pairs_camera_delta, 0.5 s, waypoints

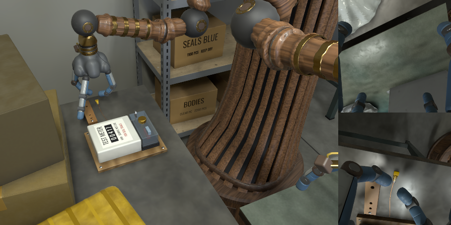R -270 -65 1256, -1 77 63, 99 12 -12, 21, tips 0 -21 163, 146 0 158, 0 20 162, -146 0 158. L 339 189 605, -1 77 64, -71 -46 54, 195, tips 0 110 179, 110 0 179, 0 -110 179, -110 0 179. Camera 793, 1 -77 -64

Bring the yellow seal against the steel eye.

R: position x=+4 y=+26 z=+18 rotation rx=-9.2 ry=-5.6 rz=-3.3 grip=+1 thumb thumb_x=+0 thumb_y=-1 thumb_z=+1 index index_x=+0 index_y=+0 index_z=+0 middle middle_x=+0 middle_y=+1 middle_z=+1 ring ring_x=-1 ring_y=+0 ring_z=+0
